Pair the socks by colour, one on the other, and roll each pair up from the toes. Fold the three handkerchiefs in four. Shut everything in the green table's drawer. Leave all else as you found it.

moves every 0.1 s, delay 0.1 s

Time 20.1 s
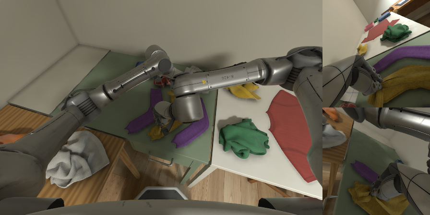C553 R500633329500600500436500577000t517545635i525553635m509556636r489551632e599559328 L523632373500600500400500498000t517459635i526446636m506448635r489449632e430598322 E500553

Rt506541477 Lt505460479
Rt506541477 Lt505460479
Rt506541477 Lt505460479
Rt506541477 Lt505460479
R498500499t506541477 L499499499t505460479
Rt506541477 L498499499t505460479
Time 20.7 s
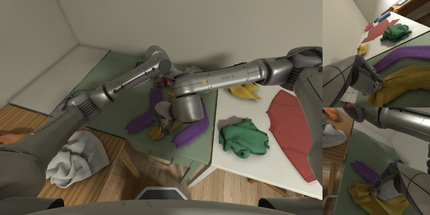C553 R500633329500600500436500577000t517545635i525553635m509556636r489551632e599559328 L523633373500600500400500498000t517459635i526446636m506448635r489449632e430598322 E500553

Rt506541477 Lt505460479
Rt506541477 Lt505460479
R500499499t506541477 Lt505460479
Rt506541477 Lt505460479
Rt506541477 Lt505460479
Rt506541477 Lt505460479
R500501499t506541477 L500501499t505460479
R500504499t506541477 L500504499t505460479
R499507499t506541477 L499507499t505460479
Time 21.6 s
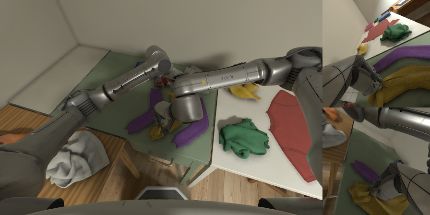C553 R500633329500600500436500577000t517545635i525553635m509556636r489551632e599560328 L522633373500600500400500498000t517459635i526446636m506448635r489449632e430598322 E500553

R499509499t506541477 L499509499t505460479
R499510499t506541477 L499510499t505460479
R499511499t506541477 L500511499t505460479
R500511499t506541477 L500511499t505460479
R500512499t506541477 L499511499t505460479
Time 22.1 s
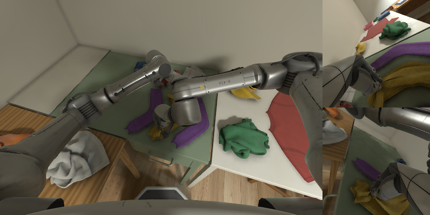C553 R500639329500600500436500577000t517545635i525553635m509556636r489551632e598564327 L522639373500600500400500498000t517459635i526446636m506448635r489449632e431600320 E500553

R499511499t506541477 L499511499t505460479
R499510499t506541477 L499510499t505460479
R500508499t506541477 L499508500t505460479
R500507499t506541477 L499506500t505460479
R500504499t506541477 L500504499t505460479
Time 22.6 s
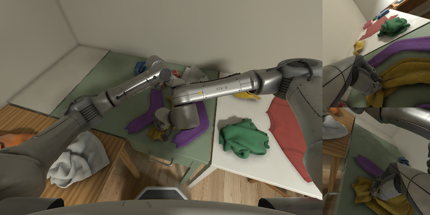C553 R500644329500600500436500577000t517545635i525553635m509556636r489551632e598568327 L522644374500600500400500498000t517459635i526446636m506448635r489449632e431602319 E500553

R500502499t506541477 Lt505460479
Rt506541477 Lt505460479
Rt506541477 Lt505460479
R499499499t506541477 Lt505460479
Rt506541477 Lt505460479
Rt506541477 Lt505460479
Rt506541477 Lt505460479
Rt506541478 Lt505461479
Rt504531485i496489495m497491495r500505500 Lt504469485i495516492m500505496r500495501
Rt500506495i499506499m498507498r499519502 Lt500493496i499495500m501489500r499481502
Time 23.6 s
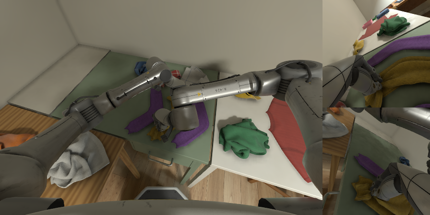C553 R500645329500600500436500577000t517545635i525553635m509557636r489551632e598568327 L522645373500600500400500498000t517459635i526446636m506448635r489449632e431603319 E500553

Rt497483499i500520501m499516499r500522501 Lt497515499i500480500m500482500r500478501
Rt496476500i500521500m499521500r500521500 Lt496522501i498478500m500478501r500481499
Rt496476501i500519499m499516500r500511498 Lt496522502i498481499m500483501r500489498
Rt498490500i500509499m499507500 Lt498509500i498492499m500492500r500494499
Rt500498500i500503500 Lt500502500i499498500
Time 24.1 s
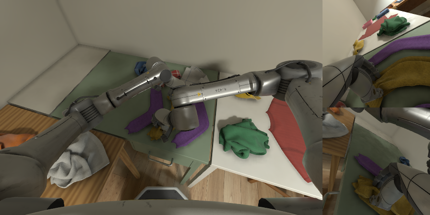C553 R500645329500600500436500577040t514522634i525578635m507579635r489578632e598568327 L522645373500600500400500498040t514478634i525421635m507422636r489423631e431603319 E500553

Lt500499500
Ri500499500 Li500501500
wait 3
R502492498 L499491499
R505483497 L500483499
R507476497 L500475499
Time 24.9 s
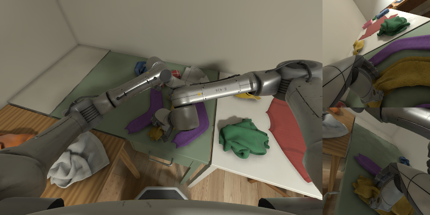C553 R501643329500600500436500577040t514522634i525579635m506579635r488579631e599566327 L522643373500600500400500498040t514477634i525422635m507421635r489421632e431601319 E500553

R508473497 L500472499
R508471497 L499471499
R508472496500500500500 L500472499
R507475496 L500474499
R505480497 L500480498
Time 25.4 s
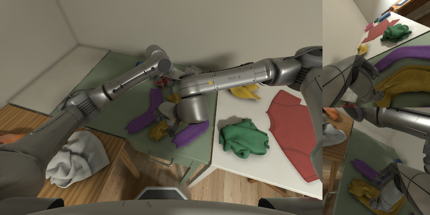C553 R505629328500600500436500577040t514522634i525579635m506579635r488579631e604555326 L522629373500600500400500498040t514477634i525422635m507421635r489421632e430596323 E500553

R503488498 L500488499
hold
L499499499
hold
R501500498t500502500i500499500m500498500r500498500 L501499498t500498500i500501500m500502500r500502500
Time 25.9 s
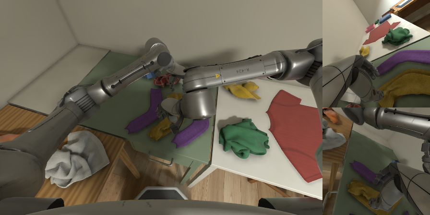C553 R506625327500600500436500577040t514522634i525579635m506579635r488579631e605553326 L522625373500600500400500498040t514477634i525422635m507421635r489421632e430594324 E500553

R511501495t501505500i500496500m500495500r500495500 L512500495t501495500i500505500m500505500r500505500
R522502493t501508500i500492500m500495500 L523502492500501500500t501495500i500508500m500505500r500505500
R526504491t501504500i500496500m500495500r500495500 L528504490t501495500i500504500m500505500r500505500
R525506491500501500500t501503500i500496500m500495500r500495500 L527506490t501496500i500505500m500505500r500505500
R522509492t500503500i500496500m500495500 L525508490t501496500m500504500
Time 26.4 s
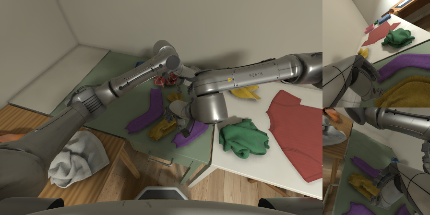C553 R516627325500600500436500577027t515529634i525572635m506572635r488572631e615552320 L533627370500600500400500499026t515471634i525429635m506429635r489428632e437595324 E500553

R519510493t500501500i500499500m500499500 L523510491t500496499m500501500
R518512494t501508498i500496499m500497499r500499500 L521511492t501486496i499508498m500504499
R516513495t500501500i500499500m500499500 L520512492t500501500i501500500m500501500
R514517495t500501500m500499500 L520516492t500495499i500503499m500503499
R512520495t500509498i499495499m500497499 L520520493t499506502i500496501m500499500
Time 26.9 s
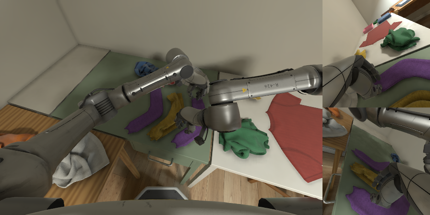C553 R526634322500600500437500577019t516533634i525568635m506568635r488569631e624555312 L545634366500600500400500499015t516464633i525434635m506432635r489430631e447598323 E500553

R510522496t500499500i500501500m501500500 L516522493
R507522496t499497501i500502500m500501500 L512521494i500497501
R503517497i501503501 L506517497
R500512499 L501513498
R499509500 L498509499
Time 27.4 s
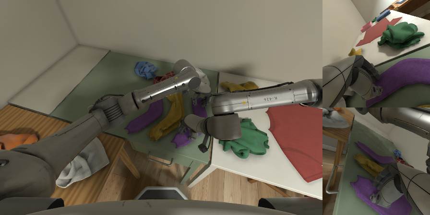C553 R529645321500600500437500577020t516533634i525569635m506568635r488569631e626561309 L551645364500600500400500499020t516467634i525431636m506432635r489430631e452601320 E500553

R499507499 L499507499
R499504499 L499504499
R499503499 L499503499
hold
hold
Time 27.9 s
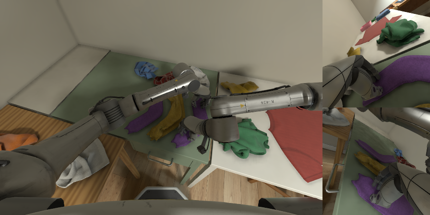C553 R529647321500600500437500577020t516533634i525569635m506568635r488569631e626563309 L551647364500600500400500499020t516468634i524431635m506432635r489430631e453602319 E500553

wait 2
Rt500501500i500499500r500499500 Lt500499500i501501500r500502500
Rt501505500i500496500m500496500r500496500 Lt501495500i500504500m500503500r500505500
Ri500495500r500495500 Li500505500m500504500r500505500
Rt501505500i500495500m500496500r500495500 Lt501495500i500505500m500504500r500506500
Rt501504500i500495500m500496500r500495500 Lt501496500i500505500m500504500r500506500
Rt501504500i500495500m500496500r500495500 Lt501496500i500505500m500504500r500506500
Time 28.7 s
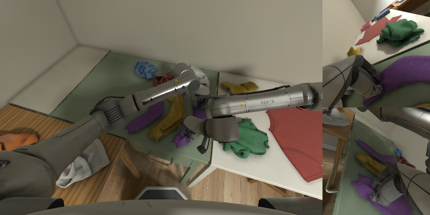C553 R529647321500600500437500577010t516537634i525563635m506564635r489564631e626563309 L551647364500600500400500499010t516463634i525437636m506436635r489437632e453602319 E500553

Rt501504500i500495500m500496500r500495500 Lt501496500i500506500m500504501r500506500
Rt501505500i500495500m500496500r500495500 Lt501495500i500506500m500504500r500506500
Rt501505500i500495500m500496500r500495500 Lt501495500i500506500m500505500r500506500
Rt501505500i500494499m500496500r500495500 Lt501495500i500506499m500505500
Rt501506500i500494499m500496500r500495500 Lt501494500m500505500
